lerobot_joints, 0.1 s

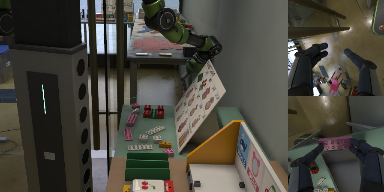R joints 41 20 51 27 -102 41, 433 -465 852, 0 1 -100, 10 -100 -1, 67, tips 0 -41 145, 12 43 147, -12 43 146. L joints -12 -28 120 0 -99 0, 336 167 957, 52 -11 -85, -83 18 -53, 41, tips 0 29 145, 12 -28 147, -12 -28 147. Torso joints 819. Base. Camera -1147 -645 1436, 89 25 -37, 27 -96 2
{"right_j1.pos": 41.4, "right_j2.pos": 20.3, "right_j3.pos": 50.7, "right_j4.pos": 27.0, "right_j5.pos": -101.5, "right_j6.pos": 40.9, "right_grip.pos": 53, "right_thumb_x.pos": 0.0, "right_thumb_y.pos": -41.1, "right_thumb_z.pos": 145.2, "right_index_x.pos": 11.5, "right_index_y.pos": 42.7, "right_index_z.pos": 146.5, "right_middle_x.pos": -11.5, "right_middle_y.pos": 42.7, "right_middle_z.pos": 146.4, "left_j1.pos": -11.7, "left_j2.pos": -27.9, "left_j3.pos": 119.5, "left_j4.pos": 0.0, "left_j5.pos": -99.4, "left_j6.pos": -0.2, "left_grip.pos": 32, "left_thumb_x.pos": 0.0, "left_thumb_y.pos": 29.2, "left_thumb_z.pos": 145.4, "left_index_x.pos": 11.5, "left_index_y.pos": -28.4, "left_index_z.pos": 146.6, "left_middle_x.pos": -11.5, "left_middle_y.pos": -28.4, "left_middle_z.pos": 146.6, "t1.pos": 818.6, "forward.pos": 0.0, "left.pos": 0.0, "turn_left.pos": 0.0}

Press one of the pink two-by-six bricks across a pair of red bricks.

{"right_j1.pos": 36.8, "right_j2.pos": 12.0, "right_j3.pos": 63.8, "right_j4.pos": 18.7, "right_j5.pos": -108.2, "right_j6.pos": 25.4, "right_grip.pos": 41, "right_thumb_x.pos": 0.0, "right_thumb_y.pos": -19.4, "right_thumb_z.pos": 141.4, "right_index_x.pos": 11.5, "right_index_y.pos": 25.4, "right_index_z.pos": 144.4, "right_middle_x.pos": -11.5, "right_middle_y.pos": 25.4, "right_middle_z.pos": 144.2, "left_j1.pos": -11.7, "left_j2.pos": -27.9, "left_j3.pos": 119.5, "left_j4.pos": 0.0, "left_j5.pos": -99.4, "left_j6.pos": -0.3, "left_grip.pos": 32, "left_thumb_x.pos": 0.0, "left_thumb_y.pos": 29.5, "left_thumb_z.pos": 145.6, "left_index_x.pos": 11.5, "left_index_y.pos": -28.9, "left_index_z.pos": 146.2, "left_middle_x.pos": -11.5, "left_middle_y.pos": -28.9, "left_middle_z.pos": 146.2, "t1.pos": 818.6, "forward.pos": -0.1, "left.pos": -0.1, "turn_left.pos": 0.0}
